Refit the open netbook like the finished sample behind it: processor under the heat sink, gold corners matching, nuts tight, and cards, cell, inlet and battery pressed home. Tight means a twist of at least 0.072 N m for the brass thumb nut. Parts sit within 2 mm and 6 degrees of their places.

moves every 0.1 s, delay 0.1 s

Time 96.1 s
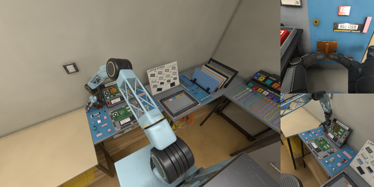C546 R386730423498600498412497453004t500484658i530621660m500511660r470621660e465586380

Ri500492506r500492506
Ri500492506r500492506
Ri500492505r500492505
Ri500492505r500492505
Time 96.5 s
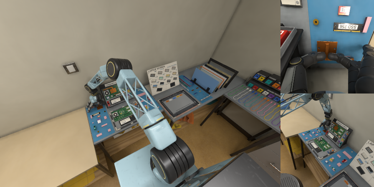C546 R386730423498600498412497453004t500484658i530612667m500511660r470612667e465586380

Ri500492505r500492505
Ri500492505r500492505
Ri500492505r500492505
hold
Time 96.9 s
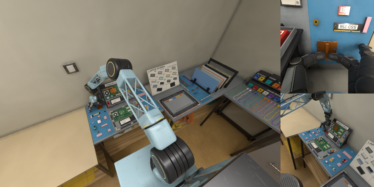C546 R386730423498600498412497453004t500484658i530602673m500511660r470602673e465586380

hold
R501499500r500498501
R500497500
R498495500
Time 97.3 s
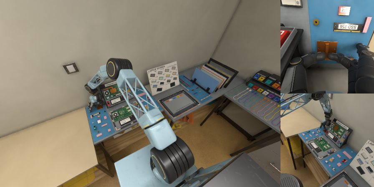C546 R387729423497600498412497453004t500484658i530598675m500511660r470601674e465586380

R496493498
R494492496
R492491494t500504499m500496499r500499500
R491489492r500499500
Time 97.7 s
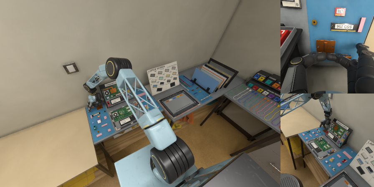C546 R384726422498600498412497453000t500487657i530598676m500507657r470599675e465584379

R495491494r500498500
Rt500504498m500495498r500497501
R501500501r500497501
R500500500
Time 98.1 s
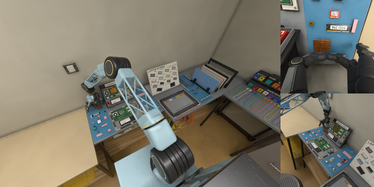C546 R383724420498600498412497453000t500488657i530598676m500507658r470596675e464582377

R500501501500500501500t500502499i500504497m500497499r500503499
R500504503499500502500t500497500i500513492m500504500r500515492
R501507504t500493500i500519488m500510501r500525484
R500508502t500493501i500516489m500510502
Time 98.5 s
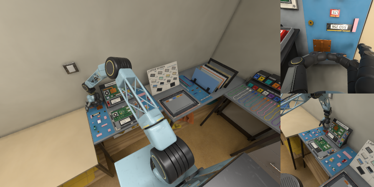C546 R383725421496600497412495454000t500487657i530606671m500509658r470604672e465583378

R499505499i500515489r500514489
Ri500510492m500503501r500508494
Rt500499500
hold
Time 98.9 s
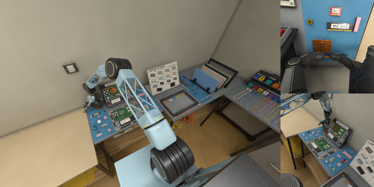C546 R382727421496600497412495453013t500481658i530624658m500517660r470624658e464585379

hold
R503501501500500501500
R506503503
R507504504
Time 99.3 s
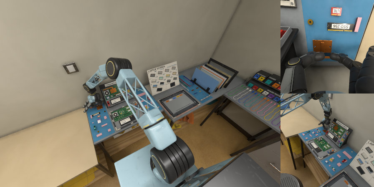C546 R383727421495600497412494454013t500481658i530625657m500517660r470625657e465585379

R507504504
R506505503
R504505502
R502504501
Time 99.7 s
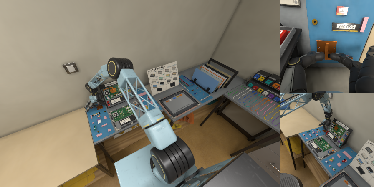C546 R386729423495600497412494453013t500481658i530625657m500517660r470625657e466585380

R500501500
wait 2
Rt500501500m500499500
Rt500504500m500495500
Rt500505500
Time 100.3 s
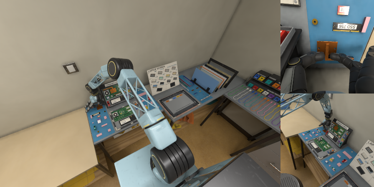C546 R386730423495600497412494453013t500481658i530625657m500517660r470625657e467586380

Rm500495500
Rt500504500m500495499
Rt500503500m500495500
Rt500500499m500498499
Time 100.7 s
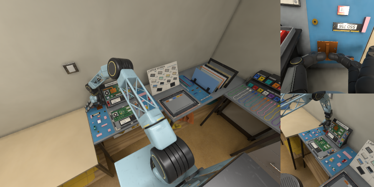C546 R386730423495600497412494453004t500485658i530625657m500512661r470625657e467586380

Rt500501498i500498502m500495496r500498502
Rt500503497i500493506m500492495r500494505
Ri500491508m500492495r500491507
Rt500505498i500491507r500492506
Ri500492506r500492506
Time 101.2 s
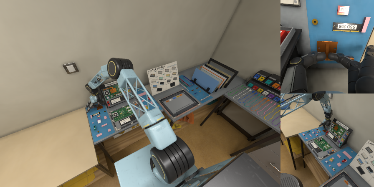C546 R386730423495600497412494453004t500485657i530619662m500512660r470619662e467586380

Ri500493505r500492505
Ri500497502r500492505
Rm500491495r500492505
Rr500492505
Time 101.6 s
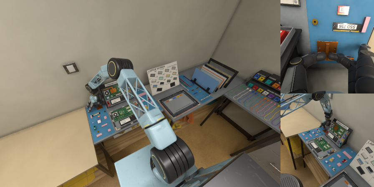C546 R386730423495600497412494453004t500485658i530607671m500512661r470609669e467586380

Rr500492505
Rr500493504
R500499500
R500497500
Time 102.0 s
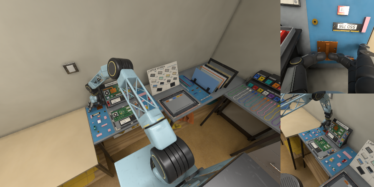C546 R386730423495600497412494453004t500485658i530606672m500512661r470601674e467586380

R499495499
R498494498
R495492497
R492491496
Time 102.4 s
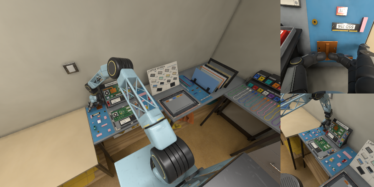C546 R385728422495600497412494453004t500485658i530606672m500512661r470598675e467585380

R491488492
R491486488
R497488480
R507493471
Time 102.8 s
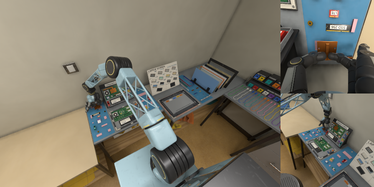C546 R382723419495600497412494454004t500485658i530606672m500512661r470598675e465582378

R517497465
R523498461499500501500
R532499465
R541499475
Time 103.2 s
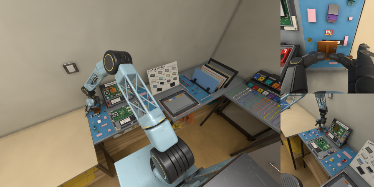C546 R388721404494600497412494453004t500485658i530606672m500512661r470598675e467571373

R546500490
R548500502
R550500510499500500500
R550499512
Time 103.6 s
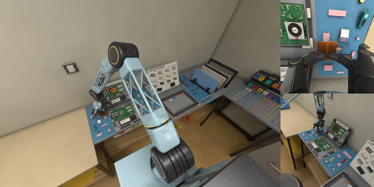C546 R407721398494600497412493454004t500485658i530606672m500512661r470598675e476561372

R549500513
R548500513499500500500
R547500512
R543500511
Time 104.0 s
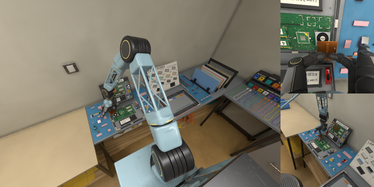C546 R428721404493600496412492454004t500485658i530606672m500512661r470598675e491556376

R535503509
R527507507500500500500
R516509505
R507510502
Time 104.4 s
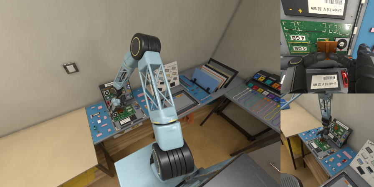C546 R444723407493600496412492453004t500485658i530606672m500512661r470598675e501555378

R502507500
hold
hold
R500500500
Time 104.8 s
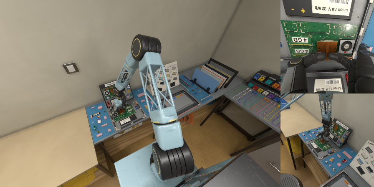C546 R446726408493600496412492454004t500485658i530606672m500512661r470598675e502557379

hold
R500502500
R500504500500500501500
R500506500
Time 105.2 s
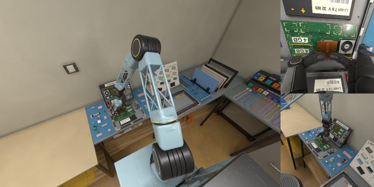C546 R446726408493600496412492454004t500485658i530606672m500512661r470598675e501558379

R501505500
R500505500
R500505500
R500503500
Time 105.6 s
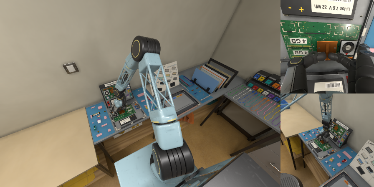C546 R446729408492600496412491454004t500485658i530606672m500512661r470598675e501559381

hold
hold
R500501499t500502499i500502499m500494496
Rt500501500i500501500m500498499r500499500
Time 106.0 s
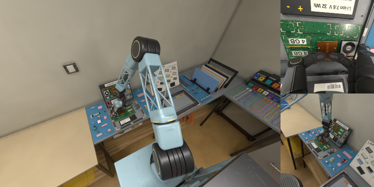C546 R446729408492600496412491454004t500485658i530605672m500512661r470599675e501560381

R500500500t500499500m500501500r500499500
Rr500500501
Rt500498500m500502500r500500501
Rt500498500m500502500r500499500
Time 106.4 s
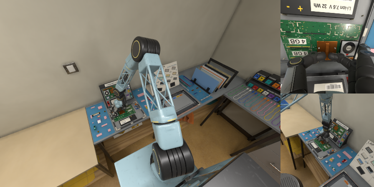C546 R446730408492600496412491454005t500484658i530605672m500512661r470600675e501560381

Rt500496500i500502499m500505500r500499500
Rt500497500m500504500r500502498
Rt500498500r500502499
hold
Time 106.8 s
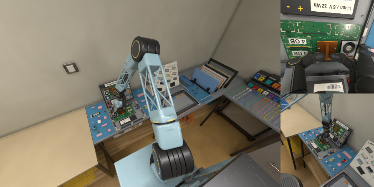C546 R446730408492600496412491454013t500481658i530607671m500517661r470601674e501560381

hold
Rr500499501
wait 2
R500499500r500499500
R500497500r500500499
R500496500r500499500
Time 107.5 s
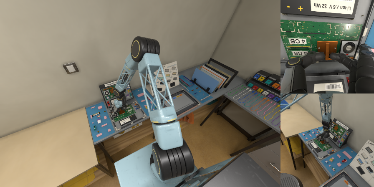C546 R446729408492600496412491454013t500481658i530607671m500517661r470600674e501560381

R500497500i500507495r500510494
R500498500i500510493m500500499r500515490
Rr500518488
Ri500509493r500514490
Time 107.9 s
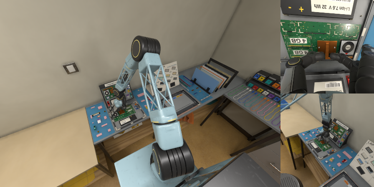C546 R446728408492600496412491454013t500481658i530614666m500517661r470611667e501559380

Ri500507494r500509493
Ri500506494r500506495
R500498500501500500500t500498500i500505496m500502500
R499492499t500494500m500506500
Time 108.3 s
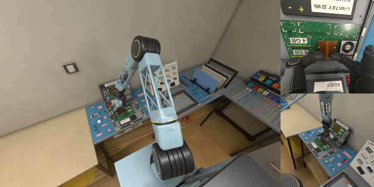C546 R446728408492600496412491454013t500481658i530619662m500517660r470623658e501559380

R495488495501501500500t500492500m500508500
R486490490503501501500t500494500i500505496m500506500
R478494485505501502500e476488484
R474496482506501502500i500502498e470489481
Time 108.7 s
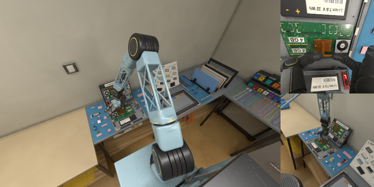C546 R441724405491600500412492454027t500474658i530623658m500524660r470624657e498555377

R474499482506501502500
R474500482506501502500
R475500483505501501500
R478499484505501501500
